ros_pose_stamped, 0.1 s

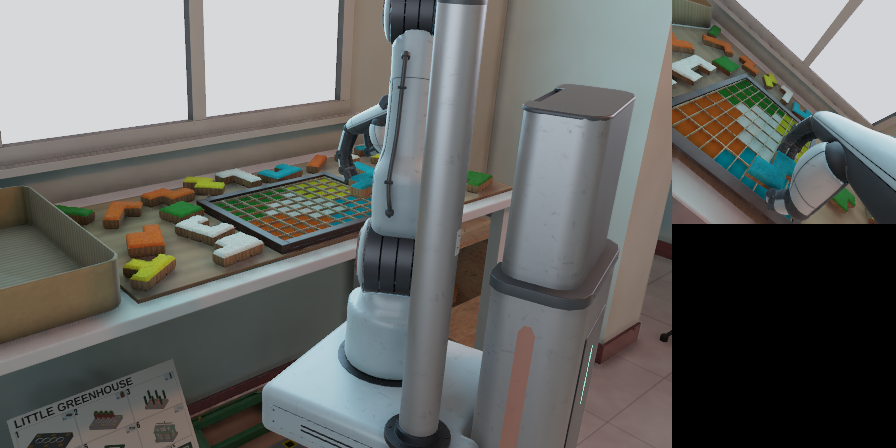R 350 -419 103, -1 -2 -100, 98 -20 -1, 63, tips 21 23 177, 34 108 178, 9 108 178, -14 60 80, -31 59 73. Base. Camera -340 865 570, 47 -80 -37, -85 -52 4
pose: {position: {x: 0.3500, y: -0.4190, z: 0.1028}, orientation: {x: 0.774, y: 0.633, z: -0.010, w: 0.003}}
gripper: {position: 0.0631}
thumb: {thumb_x: 0.0215, thumb_y: 0.0234, thumb_z: 0.1765}
index: {index_x: 0.0337, index_y: 0.1076, index_z: 0.1780}
middle: {middle_x: 0.0088, middle_y: 0.1079, middle_z: 0.1780}
ring: {ring_x: -0.0141, ring_y: 0.0602, ring_z: 0.0795}
little: {little_x: -0.0313, little_y: 0.0591, little_z: 0.0725}
base: {forward: 0.0000, left: 0.0000, turn_left: 0.000}

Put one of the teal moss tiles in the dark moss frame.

pose: {position: {x: 0.3644, y: -0.3800, z: 0.0933}, orientation: {x: 0.793, y: 0.609, z: -0.006, w: 0.005}}
gripper: {position: 0.0481}
thumb: {thumb_x: 0.0227, thumb_y: 0.0446, thumb_z: 0.1734}
index: {index_x: 0.0327, index_y: 0.0975, index_z: 0.1770}
middle: {middle_x: 0.0086, middle_y: 0.0976, middle_z: 0.1758}
ring: {ring_x: -0.0143, ring_y: 0.0605, ring_z: 0.0792}
little: {little_x: -0.0303, little_y: 0.0591, little_z: 0.0730}
